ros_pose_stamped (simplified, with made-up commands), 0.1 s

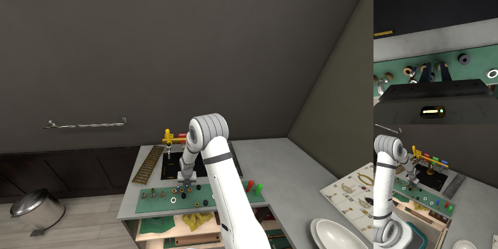R 482 222 41, 0 0 -100, 15 -99 0, 22. Base. Camera 13 162 806, 84 11 -53, 13 -99 0
pose: {position: {x: 0.4818, y: 0.2224, z: 0.0412}, orientation: {x: 0.997, y: 0.075, z: 0.001, w: 0.001}}
gripper: {position: 0.0220}
base: {forward: 0.0000, left: 0.0000, turn_left: 0.000}

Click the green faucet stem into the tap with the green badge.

pose: {position: {x: 0.4818, y: 0.2225, z: 0.0415}, orientation: {x: 0.997, y: 0.075, z: 0.002, w: 0.001}}
gripper: {position: 0.0000}
base: {forward: 0.0001, left: 0.0000, turn_left: 0.000}
